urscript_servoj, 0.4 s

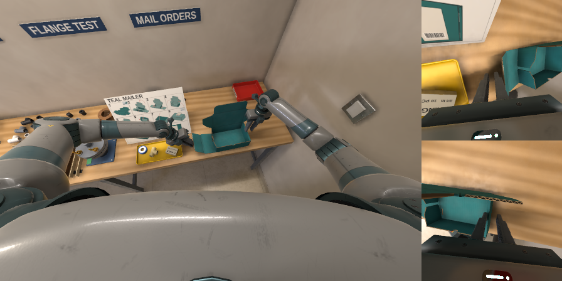R joints 37 33 -50 88 54 -88 26, 585 -228 83, -3 12 -99, 22 -97 -12, 27. L joints 53 42 -101 97 63 -31 74, 501 124 26, 11 -49 -86, 20 -84 50, 16. Torso joints 927. Base. Head 1 63. Camera 118 2 832, 46 1 -89, 2 -100 0
servoj([0.6440, 0.5731, -0.8778, 1.5306, 0.9419, -1.5369, 0.4467]) # right
rq_move(200) # right
servoj([0.9213, 0.7344, -1.7605, 1.6956, 1.1027, -0.5449, 1.2950]) # left
rq_move(224) # left
set_torso([0.927])
set_base([0.000, 0.000, 0.0000])
set_head([0.0189, 1.0952])

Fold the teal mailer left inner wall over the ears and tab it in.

servoj([0.6426, 0.5698, -0.8822, 1.5247, 0.9341, -1.5333, 0.4473]) # right
servoj([0.9233, 0.7302, -1.7609, 1.6884, 1.1097, -0.5448, 1.2879]) # left
set_base([0.000, 0.000, -0.0001])
